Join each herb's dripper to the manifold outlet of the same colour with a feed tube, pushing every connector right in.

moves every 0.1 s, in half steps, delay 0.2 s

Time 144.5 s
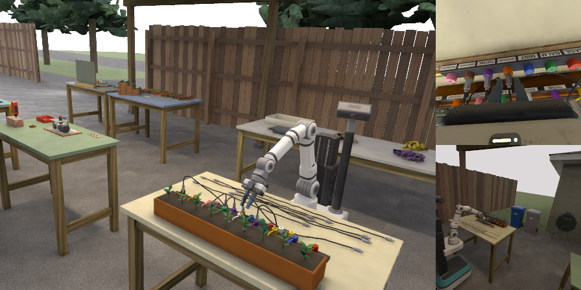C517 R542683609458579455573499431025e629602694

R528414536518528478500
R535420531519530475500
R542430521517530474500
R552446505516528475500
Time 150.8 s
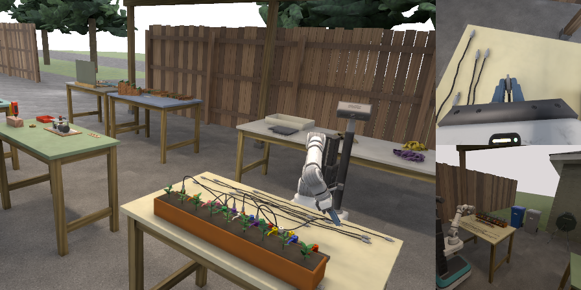C517 R638675566553582481467499406014e635611665

R396454546506480523500
R396454546506480523500
R397456543506480523500
R397454543503480523500
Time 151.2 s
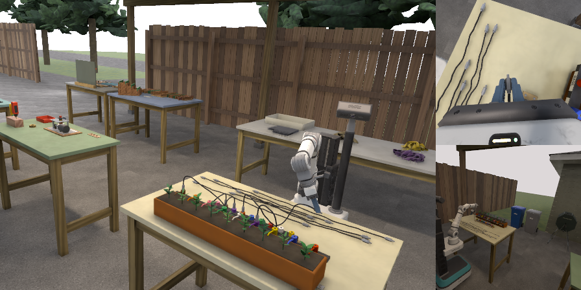C517 R617665576542590491480500402014e630612666

R397454543503478523500
R395454545501478524500
R394458543501480524500
R391462543500480523500
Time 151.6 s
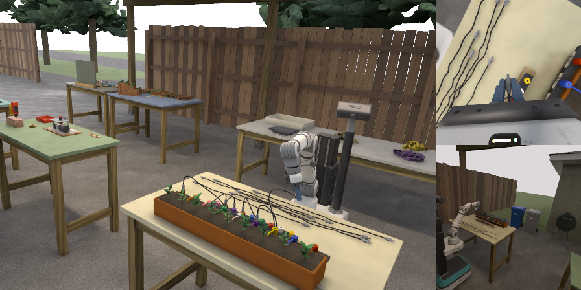C517 R596656584528596498494500400014e625613666

R389470544500480523500
R388478545499480524500
R388484545497480525500
R385490545496480524500
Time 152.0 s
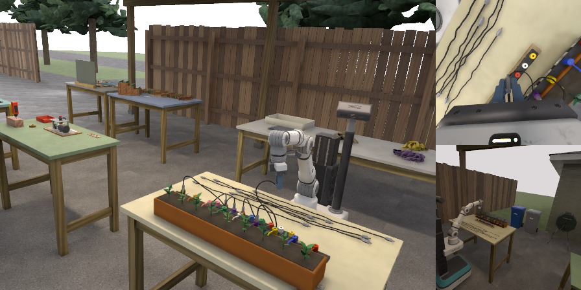C517 R577649592514599501507500400014e618616666

R384494543496480524500
R385496545496480524500
R387496544495480522500
R387498544493480523500
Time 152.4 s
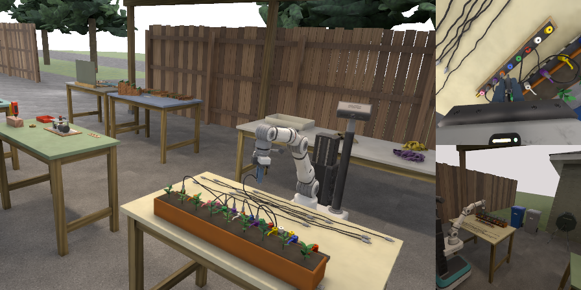C517 R551646602497600499522500403014e612617669

R385498542493480523500
R388496542492480522500
R387496541492480522500
R385496542489480521500
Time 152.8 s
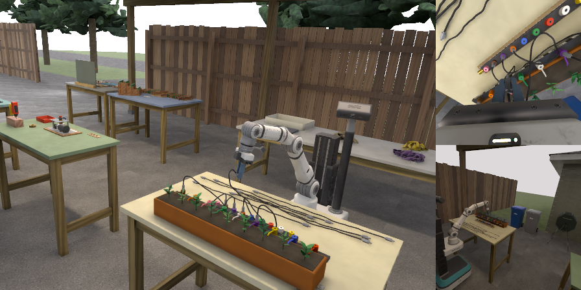C517 R529646611482598493536500407014e606618673

R387498541489480521500
R387504538487478523500
R393522529486478524500
R402538521486476524500
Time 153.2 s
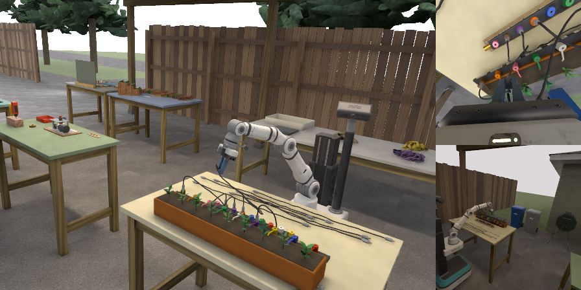C517 R506645619470594483549500413014e597621678

R430562505486478521500
R456582486485480517500
R478580479486484514500
R487568480489488511500
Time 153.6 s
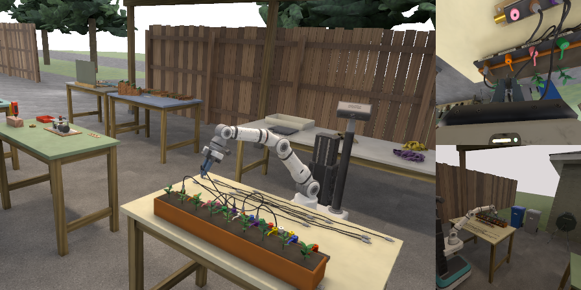C517 R486653623460586469562500422014e591623683

R490554485492490509500
R494542489495494507500
R496524495497496502500
hold
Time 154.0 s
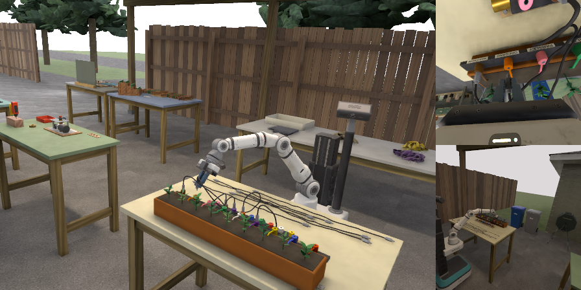C517 R483667620456580458569500428014e592621685

hold
hold
R500502497
R498504494
R498508494
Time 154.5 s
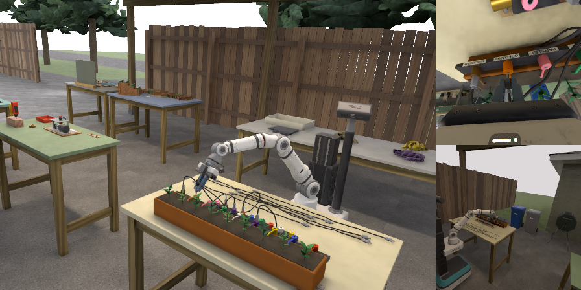C517 R482670619456579456570500429014e592621685

R499512498
R501514502
R501516502
R500522500
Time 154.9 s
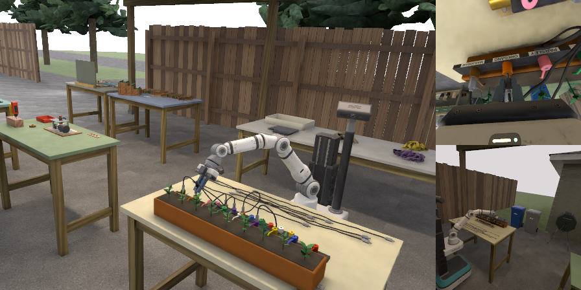C517 R482672618456579456570500429014e591622684

R499528498503500498500
R498526497
R498528497
R498522497502500496500
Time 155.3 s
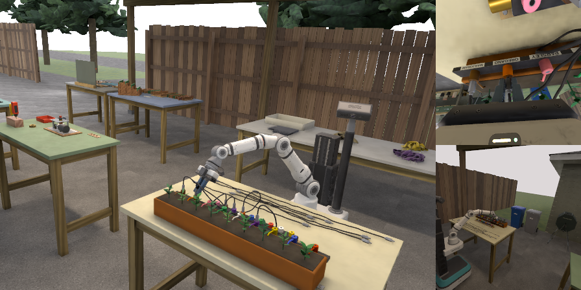C517 R482674618456578456570500429014e592622685

hold
R499514498502500496500
R499506498502500499500
R499502498
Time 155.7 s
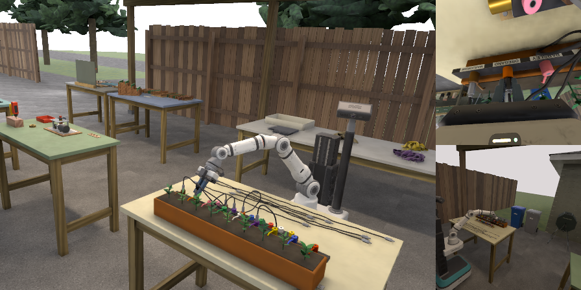C517 R482675618456579456570500429014e591622684

R499498498500500500500
hold
hold
R499498498500500500511
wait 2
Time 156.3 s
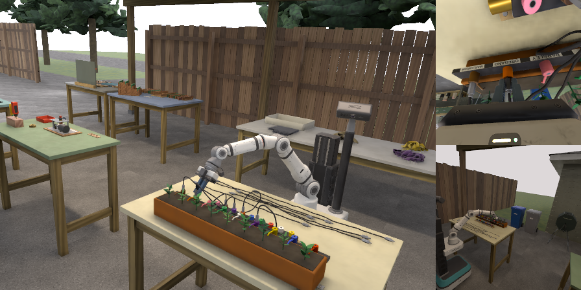C517 R482675618456579457570500429014e591622684

R499498498498500501500
hold
R501498502
hold
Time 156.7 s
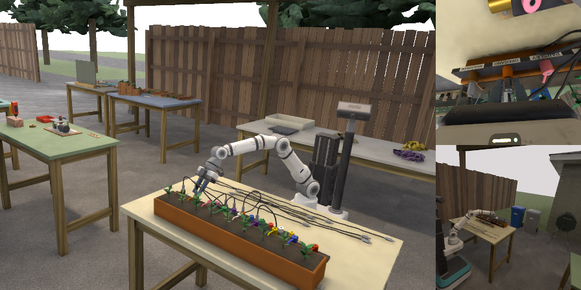C517 R482675618456579457570500429025e591622684

hold
hold
R508482507503500498500
R514462514508498494500
R523436523510498490500
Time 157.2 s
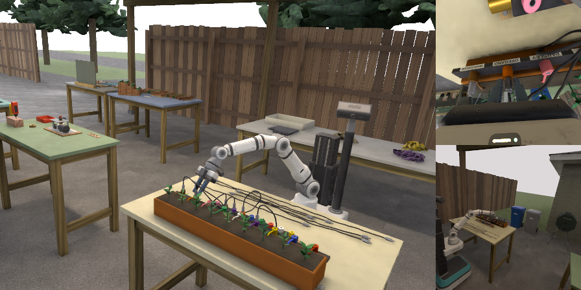C517 R482675618456579456570500429025e591622685

R527426527513498487500
R532412531514498486500
R540408532516498485500
R562418527516498482500
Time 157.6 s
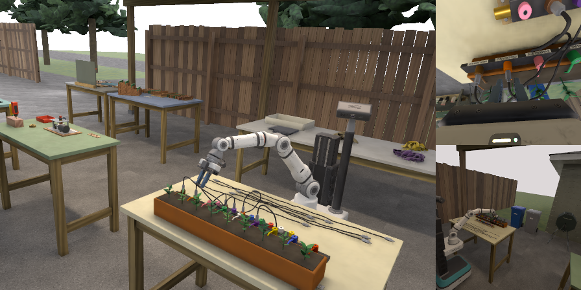C517 R486664622462584461571500430025e592621685

R583436518520496480500
R601458509521496481500
R609480503521496481500
R617498497519498482500
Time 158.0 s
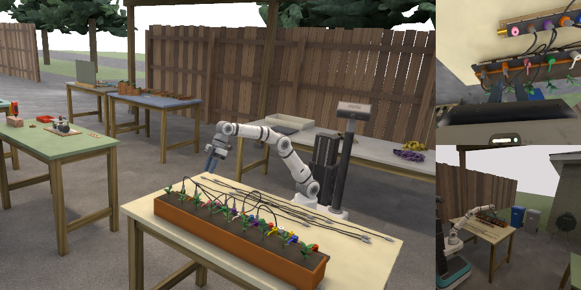C517 R497648627472591470573500431025e593620685

R617510494518498484500
R615518494518498484500
R615518494518496484500
R613520495518496484500
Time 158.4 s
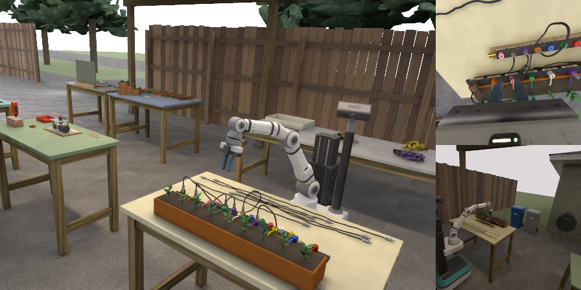C517 R520646627484597483574500433025e606613685

R615520494518496484500
R613522495518498484500
R612524493518498484500
R609532496518498484500
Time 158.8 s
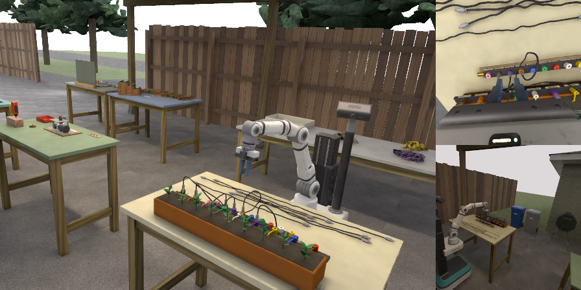C517 R543650626495600494575500434025e617607687

R604542499519496482500
R583562506519496482500
R559578510519496482500
R534586514516498485500
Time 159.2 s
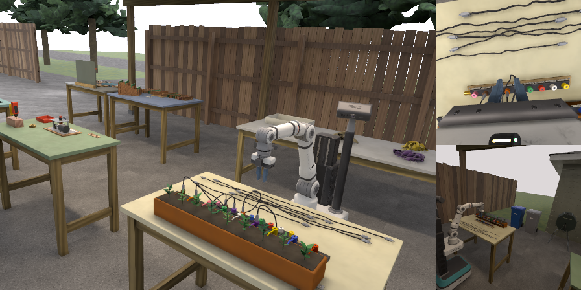C517 R565656625505600507577500436025e626604688

R520582515513498487500
R511570514513498490500
R507556512509498493500
R505534506
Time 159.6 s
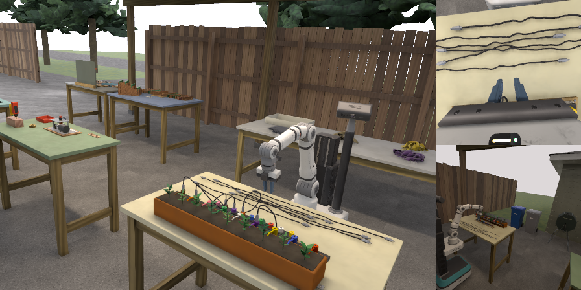C517 R573672628515597519578500437025e626604686

R502512503502500499500
R501498502
hold
hold
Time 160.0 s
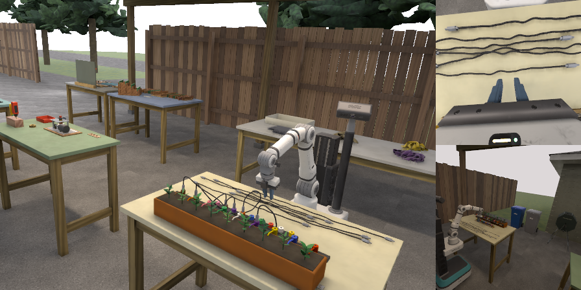C517 R575680630518596523578500438025e625605684

hold
R500488500502506499500
R502476499505514496500
R503462500505524493500
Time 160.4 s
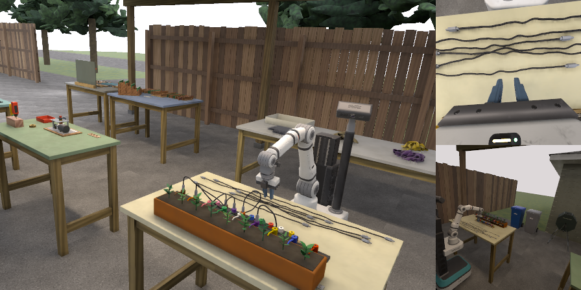C517 R575680630518595523578500438025e625605684

R503454500507528492500
R504446502508532491500
R506444501510536490500
R510448497507538489500
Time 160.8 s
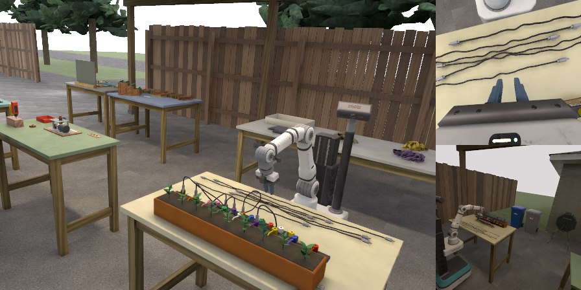C517 R575672630526594524567500426025e623606684

R515456496506536488500
R522470493506536488500
R527482489506536488500
R536496484504536486500
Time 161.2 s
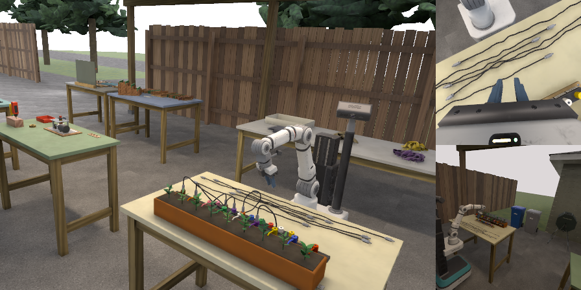C517 R577662629539590520546500411025e621607683

R544506481504536486500
R549518479504538486500
R551522478502538486500
R551526478500536487500
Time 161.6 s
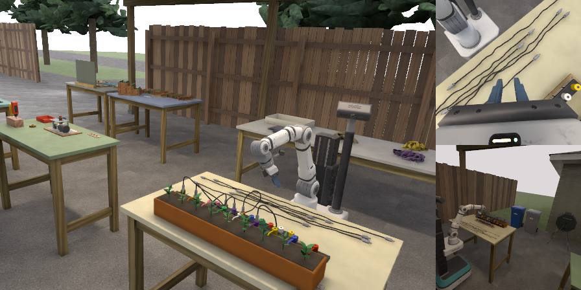C517 R583661626549586513526500403025e621607684

R550526476499536486500
R550528476499536486500
R545530477499538486500
R540534476497538487500
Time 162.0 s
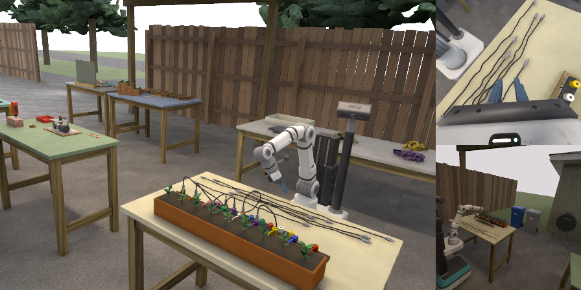C517 R595667621560580498497500400025e624605687

R535536477496536488500
R527542479496536488500
R522546480496536488500
R518548481496536488500
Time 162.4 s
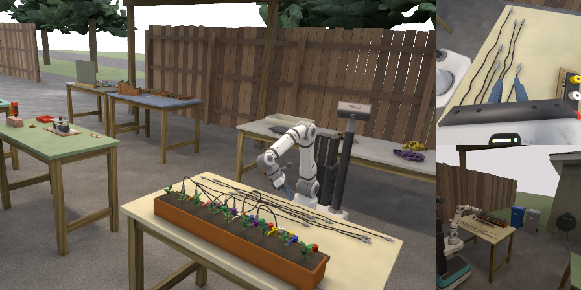C517 R603674616564574481472500404025e627603690

R515546480494534489500
R512540483493530491500
R510536487494526492500
R507528489495520494500
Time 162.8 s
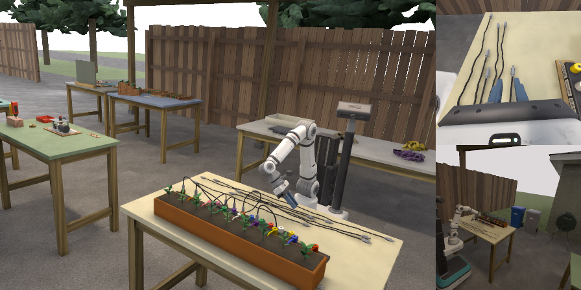C517 R606683612563568463449500414025e629602692

R504522492496516495500
R502512496
R502504499
hold
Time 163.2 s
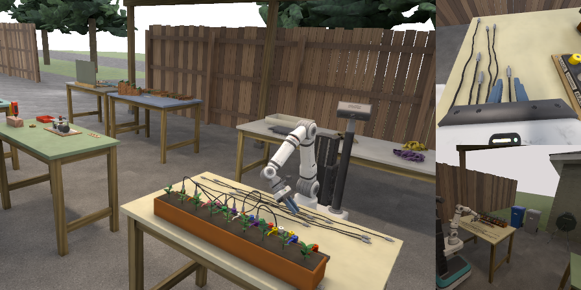C517 R608689610560564453438500421025e629602693

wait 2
R514508489
R528518478
R542528467
R546530464499500498500
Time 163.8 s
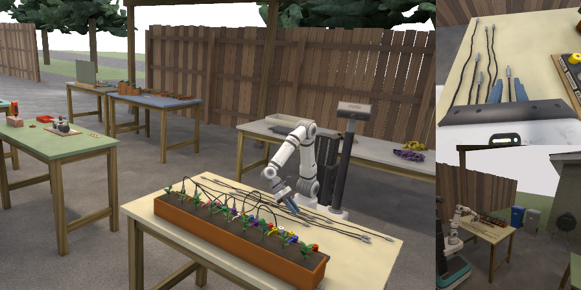C517 R608689610560564452438500422025e629602693

R541532468
R530532476
R516528488
R506524495
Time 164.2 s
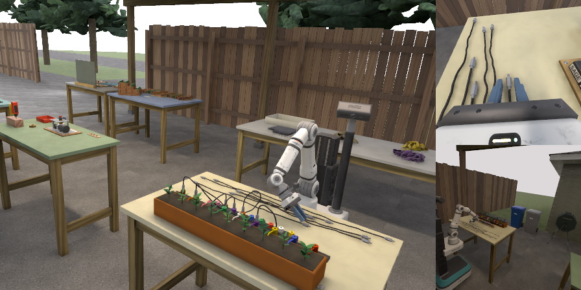C517 R617696603561564453438500421025e630603688

hold
R500506500
hold
hold
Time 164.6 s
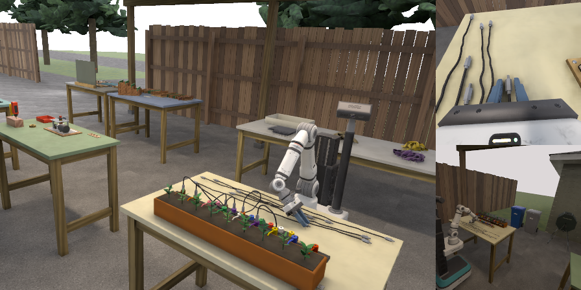C517 R619700601561564452438500421025e628604686

R500500500500500500475
hold
hold
hold
hold
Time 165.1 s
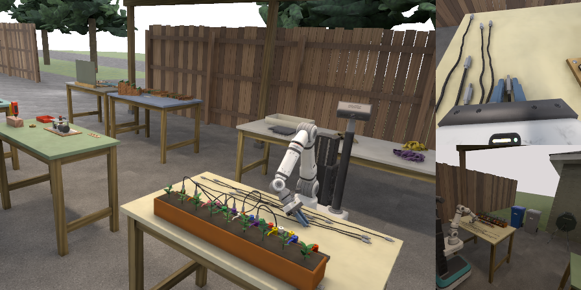C517 R619700601561564452438500421015e628604686

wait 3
R498486501504496505500
R498470504507488509500
R499450506510482515500
R499440506513478520500
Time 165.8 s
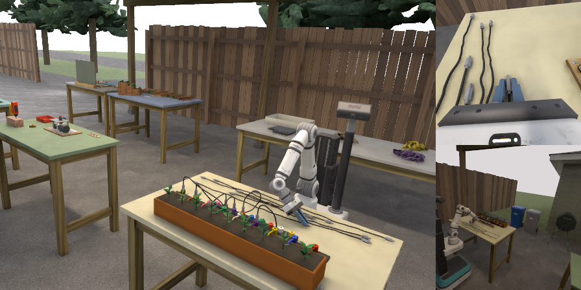C517 R619699601560565454439500420014e629604686

R498430507514474524500
R496428508514472524500
R488428507513470526500
R479434506511470527500
